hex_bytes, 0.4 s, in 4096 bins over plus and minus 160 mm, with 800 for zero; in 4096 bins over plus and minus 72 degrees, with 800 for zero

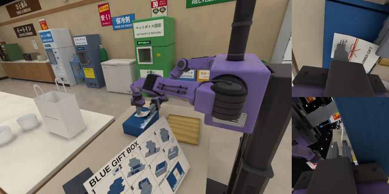R -10 522 874, -47 0 -89, 18 98 -9, 13. L -100 540 879, -3 100 5, 89 5 -46, 0. Base. Camera 637, -4 43 90, 100 9 0

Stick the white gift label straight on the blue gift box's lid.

8757545BE8178D17BBDC9800800800800800800FFF800800800
